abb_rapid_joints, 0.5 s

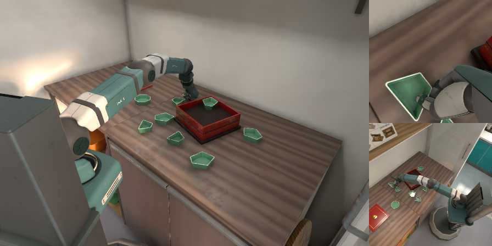R joints 13 73 37 52 95, 820 -137 21, 42 52 -74, -5 -80 -59, 0, tips 34 52 119, 21 52 123, 5 40 64. Torso joints 543. Base. Camera -333 -409 640, 81 20 -56, 25 -97 1
MoveAbsJ [12.6,73.1,36.9,51.8,94.6], vmax, fine, tool0;
g_MoveTo 0.0;
Set_thumb [33.7,51.6,119.4];
Set_index [20.8,51.7,122.6];
Set_middle [5.4,39.8,64.2];
Set_torso [543.4];
Set_base [0.0,0.0,0.0];

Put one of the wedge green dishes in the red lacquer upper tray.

MoveAbsJ [14.4,58.0,46.9,60.8,95.1], vmax, fine, tool0;
Set_thumb [23.3,61.4,115.4];
Set_index [20.4,43.4,118.7];
Set_middle [5.4,39.9,64.2];
